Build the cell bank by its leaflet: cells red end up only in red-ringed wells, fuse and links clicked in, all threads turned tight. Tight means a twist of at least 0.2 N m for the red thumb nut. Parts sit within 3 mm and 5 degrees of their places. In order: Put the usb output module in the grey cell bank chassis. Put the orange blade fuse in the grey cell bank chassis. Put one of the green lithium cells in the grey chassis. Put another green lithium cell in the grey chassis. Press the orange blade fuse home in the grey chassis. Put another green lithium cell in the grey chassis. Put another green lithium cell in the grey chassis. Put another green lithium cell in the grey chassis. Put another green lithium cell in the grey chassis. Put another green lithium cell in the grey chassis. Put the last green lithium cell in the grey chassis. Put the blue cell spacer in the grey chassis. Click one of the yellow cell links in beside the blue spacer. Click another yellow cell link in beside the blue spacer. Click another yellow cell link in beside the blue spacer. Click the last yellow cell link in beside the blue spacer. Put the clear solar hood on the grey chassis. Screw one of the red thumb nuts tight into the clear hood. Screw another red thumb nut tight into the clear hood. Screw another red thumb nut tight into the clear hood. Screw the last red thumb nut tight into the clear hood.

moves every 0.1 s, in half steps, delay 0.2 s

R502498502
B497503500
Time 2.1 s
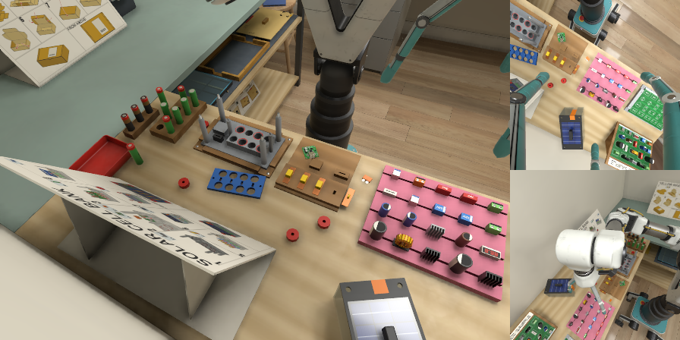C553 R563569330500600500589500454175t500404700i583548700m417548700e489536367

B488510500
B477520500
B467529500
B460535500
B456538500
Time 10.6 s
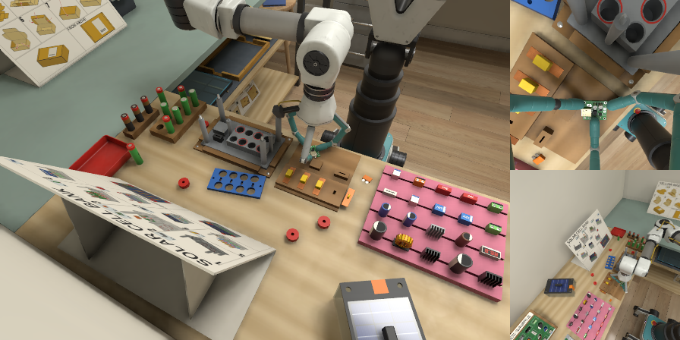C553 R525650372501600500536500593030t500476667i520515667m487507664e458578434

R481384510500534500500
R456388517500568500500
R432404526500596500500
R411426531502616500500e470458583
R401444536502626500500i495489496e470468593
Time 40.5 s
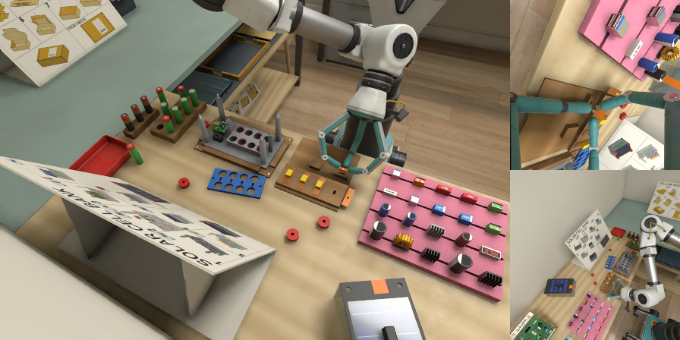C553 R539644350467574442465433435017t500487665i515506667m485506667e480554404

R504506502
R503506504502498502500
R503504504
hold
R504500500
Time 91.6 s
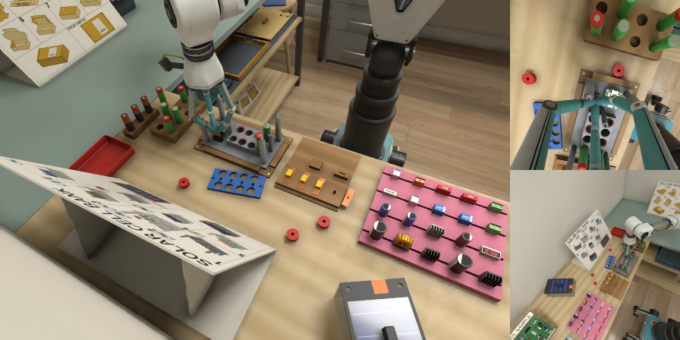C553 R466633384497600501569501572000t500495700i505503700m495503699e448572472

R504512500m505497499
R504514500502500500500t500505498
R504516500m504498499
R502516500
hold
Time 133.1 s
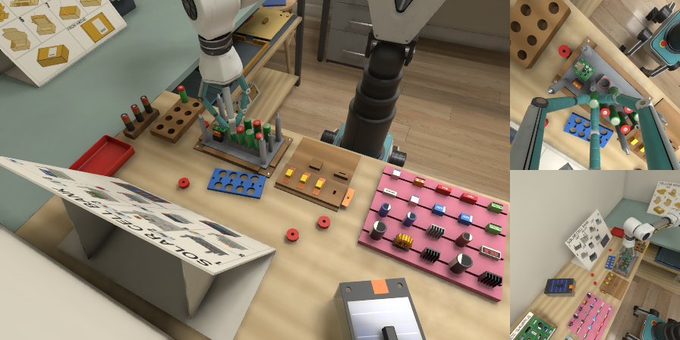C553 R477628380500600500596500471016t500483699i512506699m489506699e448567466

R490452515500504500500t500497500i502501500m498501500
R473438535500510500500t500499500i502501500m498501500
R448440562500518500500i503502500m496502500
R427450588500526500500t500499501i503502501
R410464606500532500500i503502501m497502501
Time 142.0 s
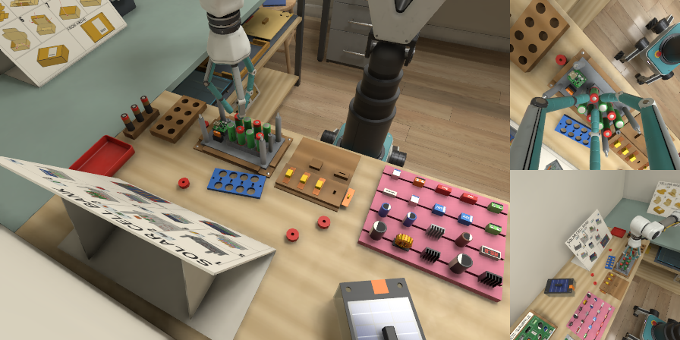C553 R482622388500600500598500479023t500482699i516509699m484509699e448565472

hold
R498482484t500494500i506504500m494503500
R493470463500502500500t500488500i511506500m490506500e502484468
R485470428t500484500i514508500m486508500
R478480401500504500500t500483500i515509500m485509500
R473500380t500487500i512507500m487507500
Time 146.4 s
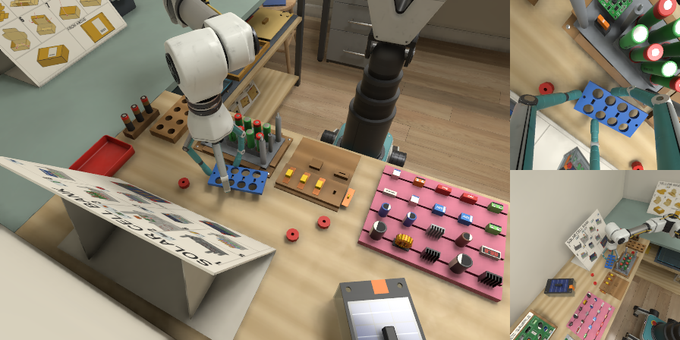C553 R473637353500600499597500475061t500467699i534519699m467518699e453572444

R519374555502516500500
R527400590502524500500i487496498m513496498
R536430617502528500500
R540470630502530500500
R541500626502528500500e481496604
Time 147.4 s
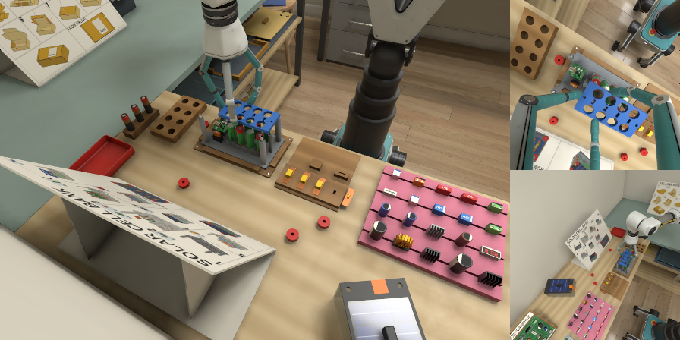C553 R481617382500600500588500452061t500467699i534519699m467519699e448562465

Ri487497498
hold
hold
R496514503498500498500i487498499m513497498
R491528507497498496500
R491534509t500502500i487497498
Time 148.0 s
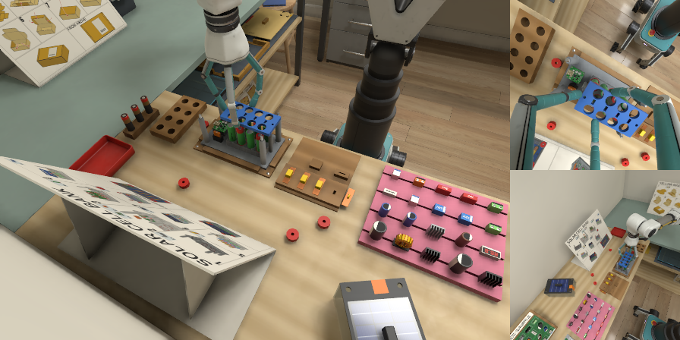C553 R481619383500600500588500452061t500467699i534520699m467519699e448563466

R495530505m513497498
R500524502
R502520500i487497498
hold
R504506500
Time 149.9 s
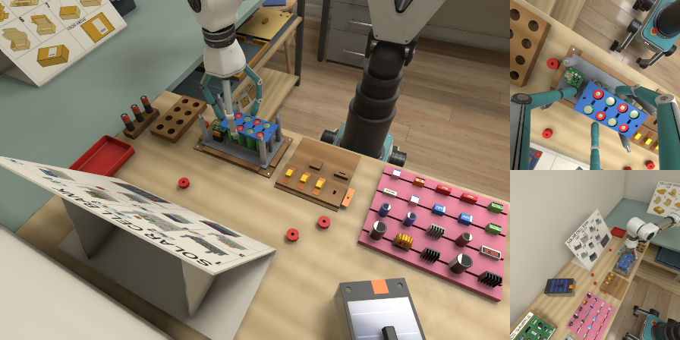C553 R480627384502600499588497453080t500455699i541524700m460523700e448566470

R502474502
R502452500t500500501
R504432499
R504424500
R504428500
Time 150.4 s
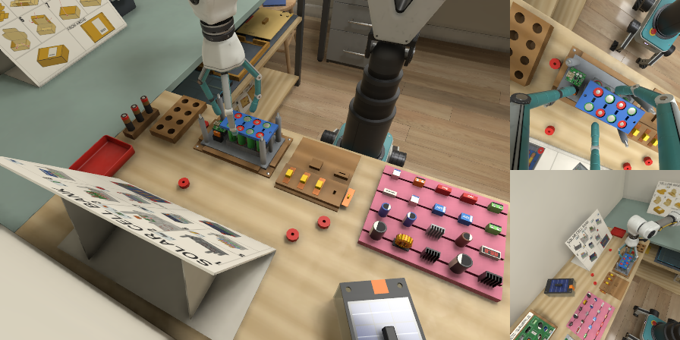C553 R480622384502600499588497453080t500454699i541523700m460524700e448565470

R502448502
hold
hold
hold
hold
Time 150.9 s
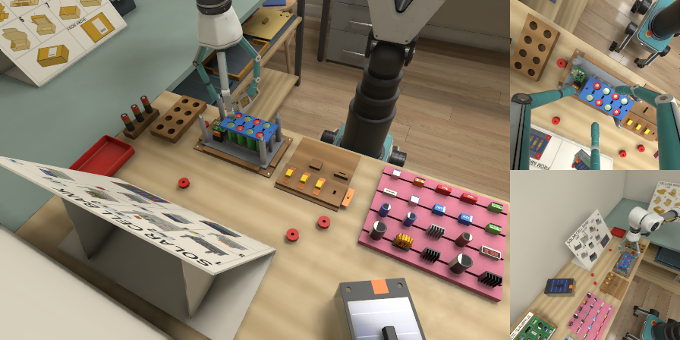C553 R480612384502600499588497453080t500454700i541523700m460524700e448561468

B500501500
B502507500
B507519500
B511533500
B515545500
B517553500
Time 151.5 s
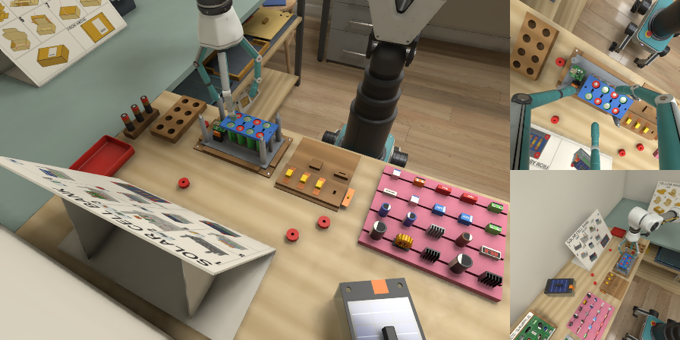C553 R480612383503600498588497453080t500454700i541523700m460524700e450561465

B519557500
B519557500
B519553500
B516546500
R493500505 B513537500
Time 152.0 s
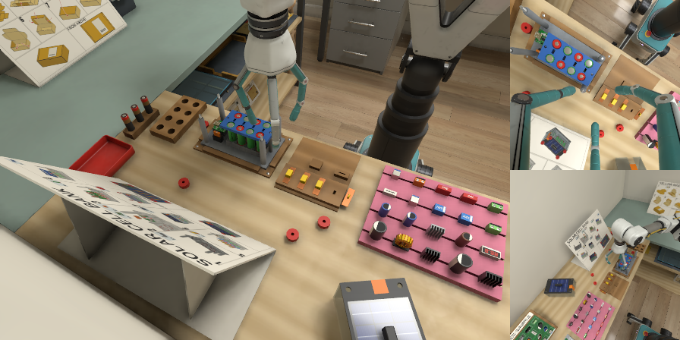C553 R504611359502600499588498453080t500454700i541523700m460524700e472561443

B509526500
B505513500
hold
hold
hold
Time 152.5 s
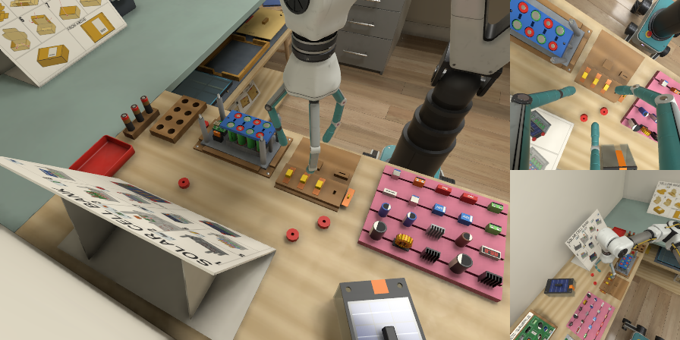C553 R517611346502600499588498453080t500454700i541523700m460524700e484562431

hold
hold
hold
hold
hold
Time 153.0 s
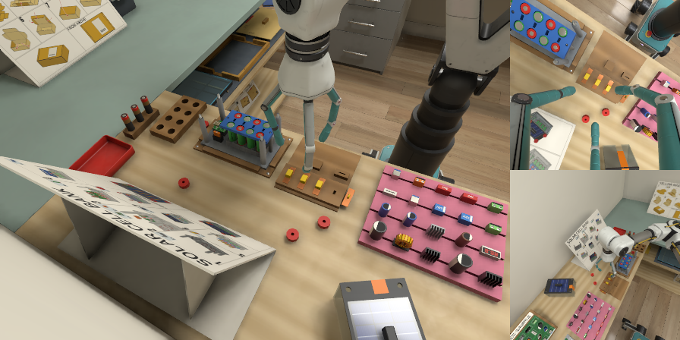C553 R515612347503600499588497453080t500454700i541523700m460524700e484561431

hold
R514514500500476502500t500501500i499499500m501499500
R525530497500452502500t500507500i494497500m506496500
R533550496500422502500t500512500i490494500m510494500
R535558496500402502500t500512500i490494500m510494500
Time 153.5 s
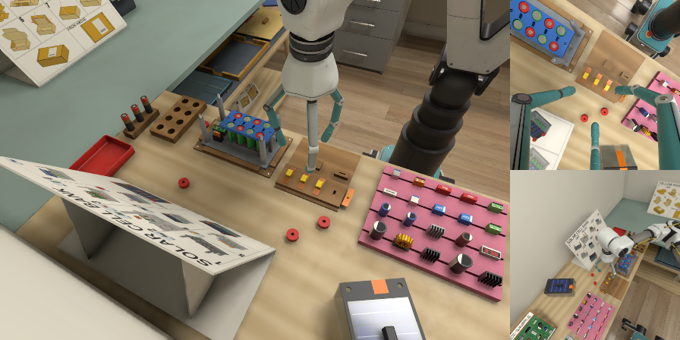C553 R517612346502600499589498455080t500454700i540523700m460523700e484562430

R535566496500390502500t500513500i490494500m510494500
R537566497500388502500t500513500i489494500m511494500e501528490
R535564496500400502500t500506500i489494500m510494500e501524492
R531556498500418502500t500505500i495497500m505497500
R522538499498446502500t500503499
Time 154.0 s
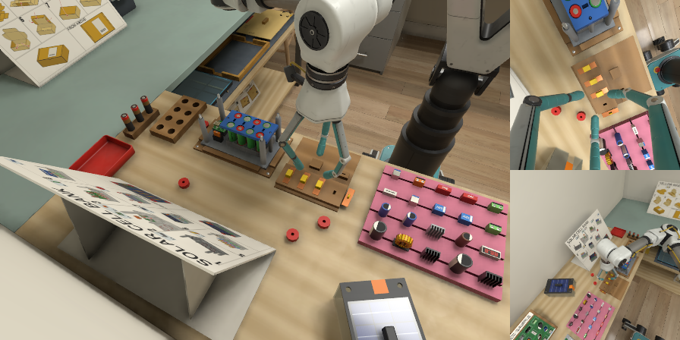C553 R523624345501600500598499518044t500474700i526515700m474515700e484567427

Rt500509498i494496498m507496498
Rt500501500i498499500m502499500
R504500500500496500500
R502498500t500496501
hold
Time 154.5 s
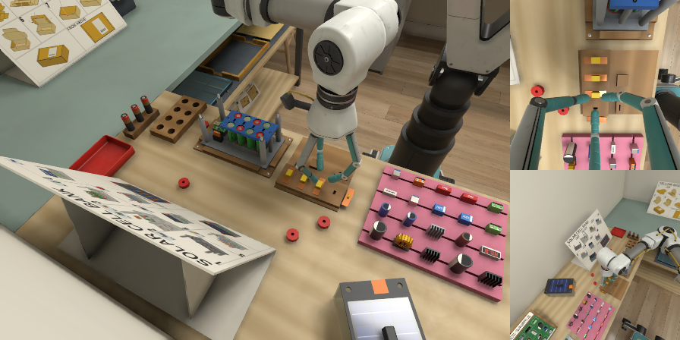C553 R526632345500600500585500553024t500482699i517509699m484509699e485570426

hold
R504520500500502500500
R506542501
R506550501
R506542503
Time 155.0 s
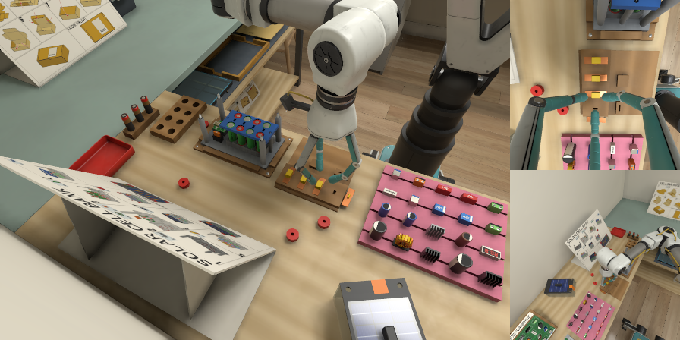C553 R526632345500600500585500553029t500478700i518510700m482510699e485570426

R504524500
hold
hold
hold
hold
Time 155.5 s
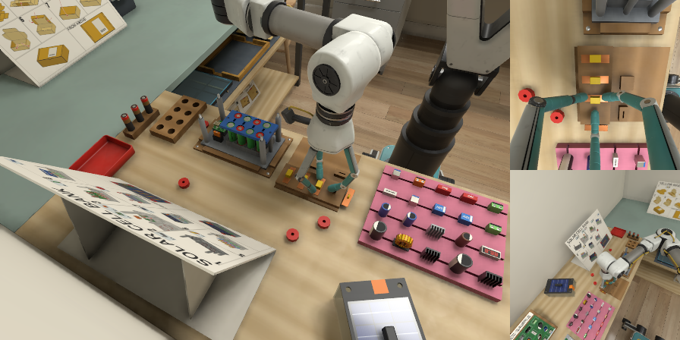C553 R527640345500600500585500553029t500478700i518510700m482510699e485574426

Rt500505500i496497500m504498500
hold
Rt500505500i495497500m504497500
Rt500502499i497499499m503498499
Rt500506498i492496497m507496497
Rt500507498i491495497m508496497
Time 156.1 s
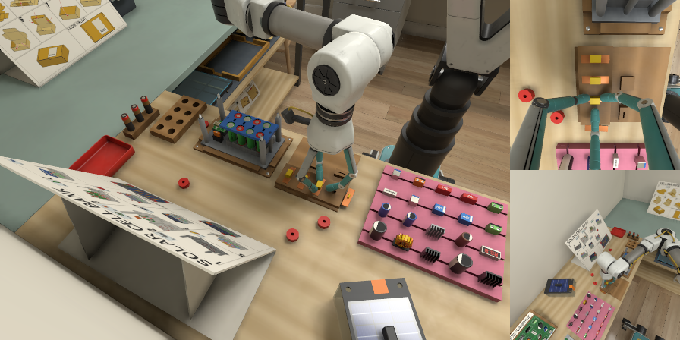C553 R527640345500600500585500553020t500483700i515508700m486508699e485574426

R504492500i492494497
R504484500t500506498
R502464502i493493497
R497440506
R479418520i494492497
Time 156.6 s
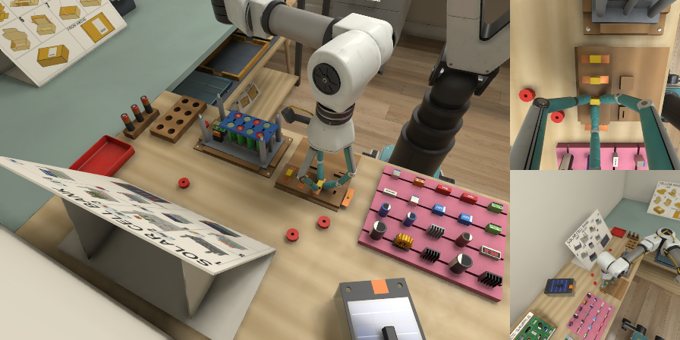C553 R527639345500600500585500553013t500485699i512509699m493504697e485573426

R457402539
R432400560
R412410578
R396426590
R387442595
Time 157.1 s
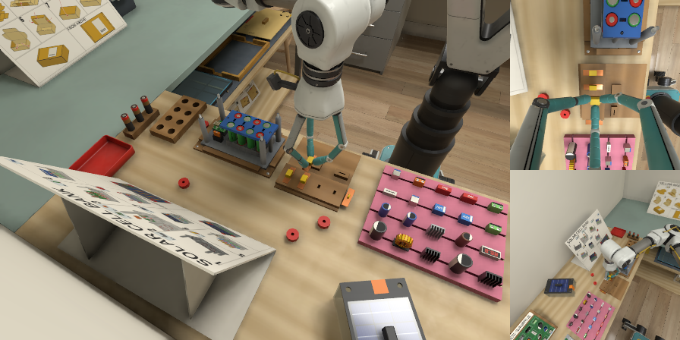C553 R519623351500600500585500553013t500485699i513508699m493504697e484567433

R383458600
R382470602500502500500
R382486602i494491497m503499499
R385500601
R403520585
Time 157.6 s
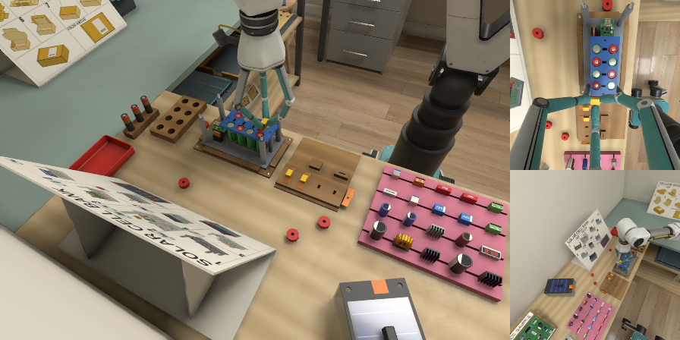C553 R496613370501600499585500552013t500485699i513508699m493504697e486564457

R434538558
R466542532
R488530513
hold
hold
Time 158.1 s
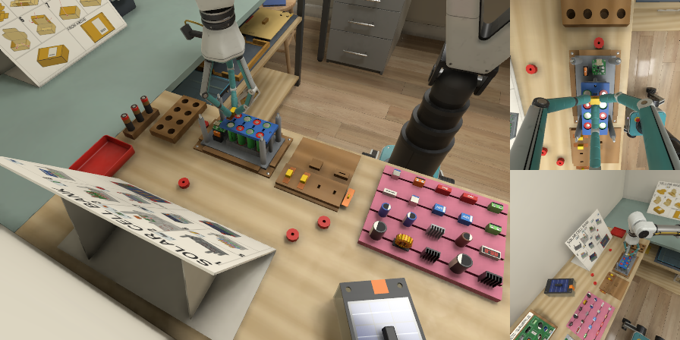C553 R480619384501600500585499552013t500485699i513508699m493504697e491563473

R502498500500500502500
hold
hold
R506506499
R506514499500502500500
R506518499
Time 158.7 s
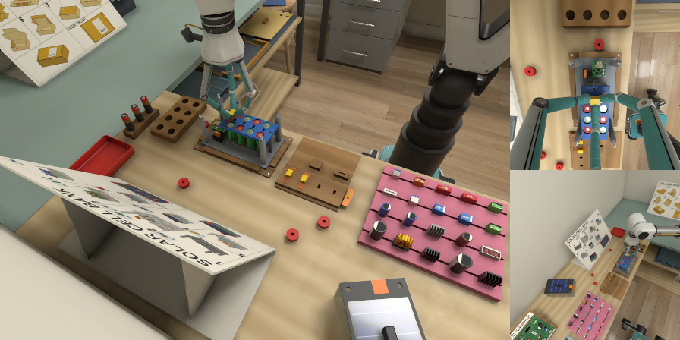C553 R479620384500600499585500552013t500485699i513508699m493504697e491563474

R504516499
hold
hold
hold
hold
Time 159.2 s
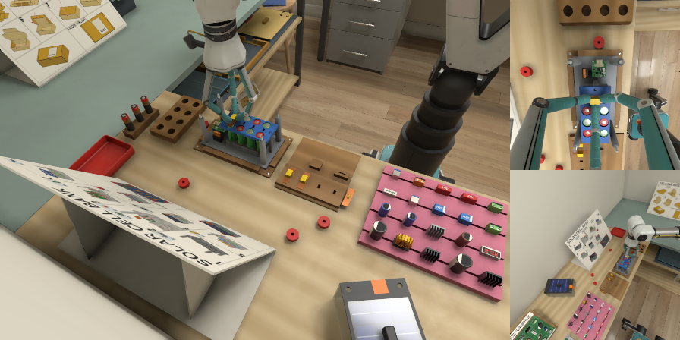C553 R480623384500600500586500551013t500485699i513508699m493504697e491563474

R504500500
R504502500
R504508500
R502514500
R502522500
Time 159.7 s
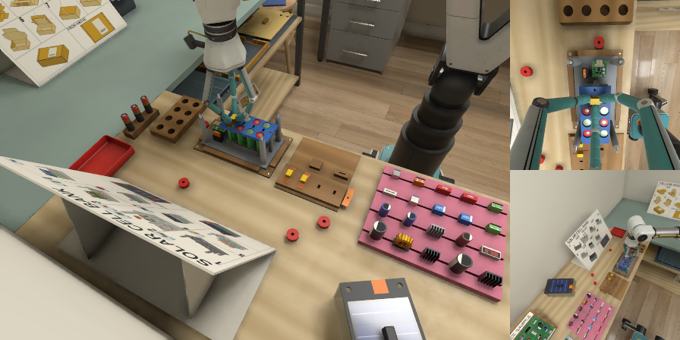C553 R480623384500600500586500551013t500485699i513507699m494504697e491563474

R502528500
R504528500i492495498m501499500
hold
R504526500502500498500
hold
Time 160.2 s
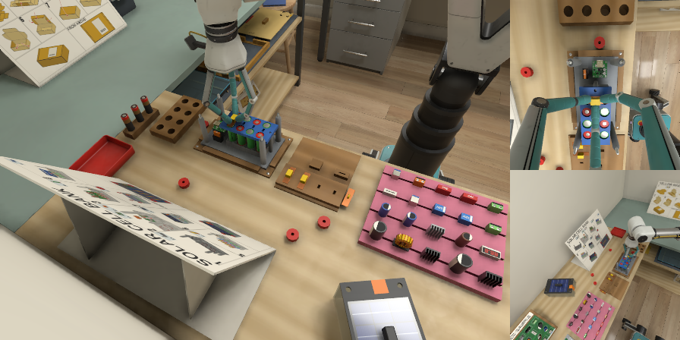C553 R480624384499600499586501551013t500486698i513509697m494505697e491563475

hold
hold
R504514502
R504504502
R504498502
R504494502
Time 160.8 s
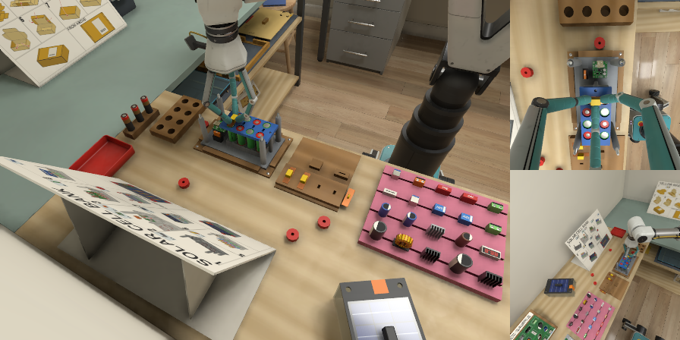C553 R480624384499600500586501551013t500486698i513509697m493505697e491563474

R504492502
hold
hold
hold
hold
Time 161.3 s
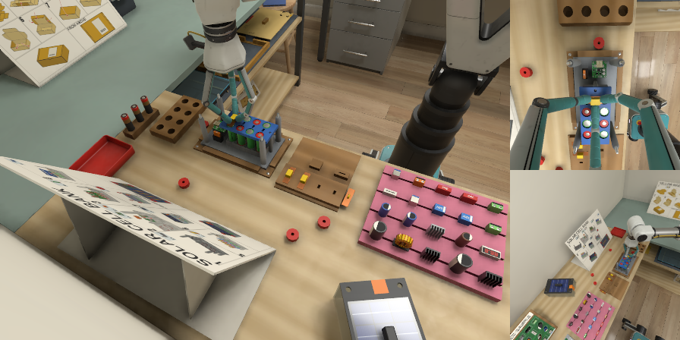C553 R480624384500600500586500551013t500486698i513509699m493505697e491563474

hold
R504500499t500503500i496497499m501499500
Rt500500501i500500501m501500500
R504502500t500499500i501500500m499501500
Rt500498499i501501499m498501500
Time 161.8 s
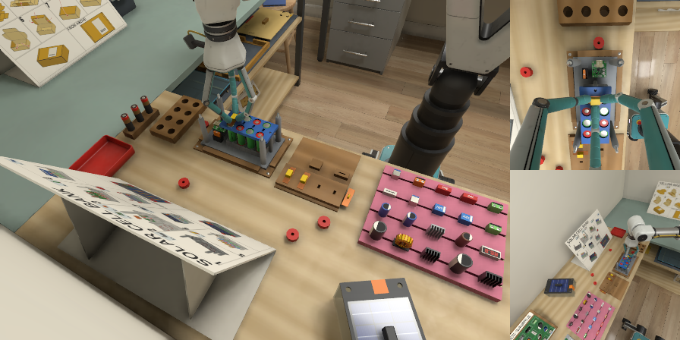C553 R480623384500600500586500551014t500485699i513509699m493505698e491563474

Rt500498499i502501499m497501500
Rt500497500i502502500m497502500
R502500500t500497500i503502500
Ri503502501m498501500
Ri503502501
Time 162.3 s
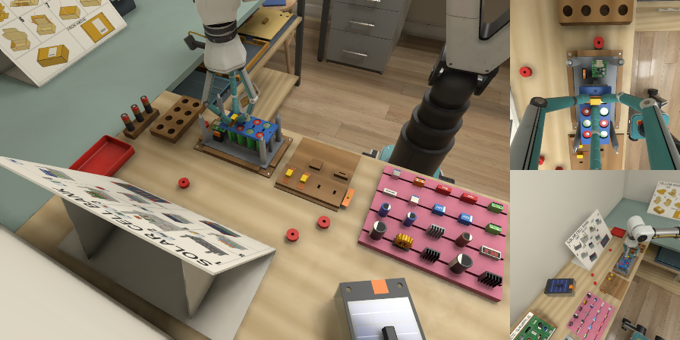C553 R480624384500600500586500551019t500482698i515510698m490507697e491563474

Ri503502501
R504498500i504502501
R504494500
R504484500
R506472499
R525458481i499499500m497502500
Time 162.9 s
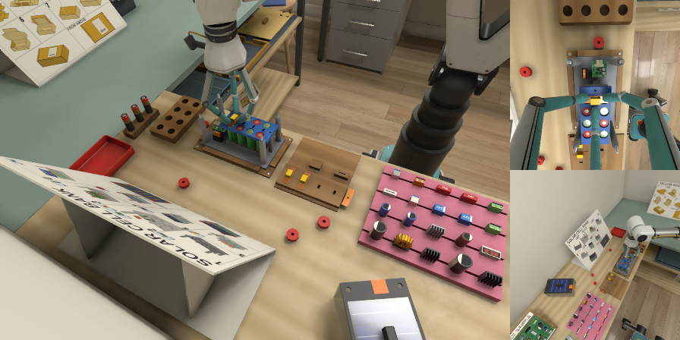C553 R480624384500600500586500551024t500481698i518512699m488507698e491563474

R547452460t500499501i499498500m495503501
R577456433m495503501e474498430
R601468414t500499501m496502501e473498410
R615478401m498501501e473496394
R624490397t500499500m498500501
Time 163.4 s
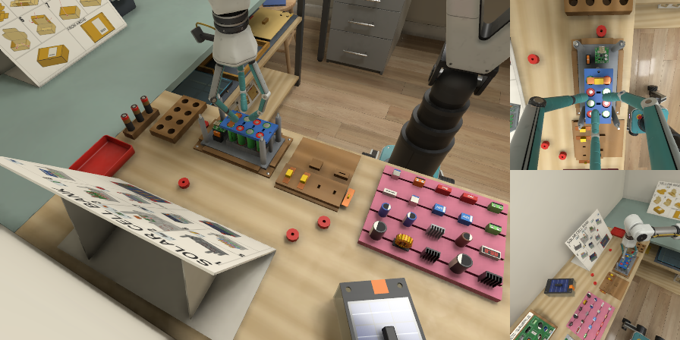C553 R488616377500600500586500551028t500479699i518511699m484510698e489564468

R624502395
R620516398
R603544414e495516395
R581570435
R549584462
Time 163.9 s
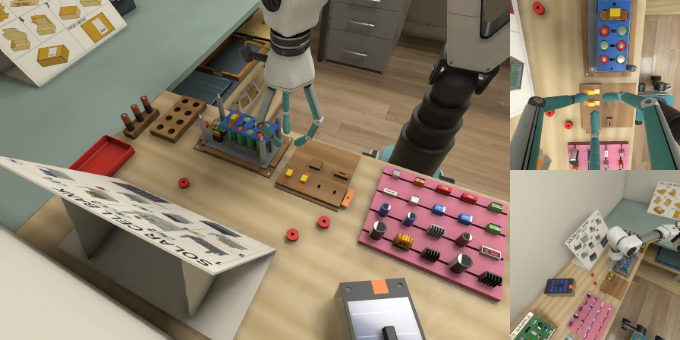C553 R509616358500600500586500551030t500478699i518511699m481510699e484564443

R526578483
R511554495498498500500
R506528501
hold
hold
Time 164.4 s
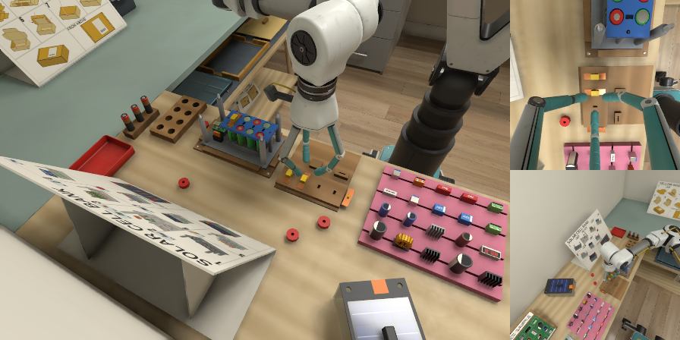C553 R519631349500600500586500551030t500478699i518511699m481510699e484569433

hold
hold
R502522500
R502542502500498500500
R502552502
R502542502
